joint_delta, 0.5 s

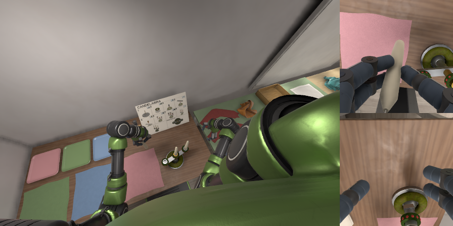R joints 51 -14 111 39 -81 128, 332 -391 199, -1 21 -98, -100 -8 0, 63, tips 0 -41 145, 12 39 147, -12 40 147. L joints -21 -5 125 36 -102 125, 381 43 328, 0 4 -100, 1 -100 -4, 6, tips 0 12 144, 12 -11 146, -12 -12 146. Torso joints 808. Base. Head -20 58. Camera 97 -25 1039, 50 -18 -85, -34 -94 0

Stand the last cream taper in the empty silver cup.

R500500500500500500501t500500500i500501500m500501500 L376458534517484472494t500490496i500510496m500510496 B500500500 E499500
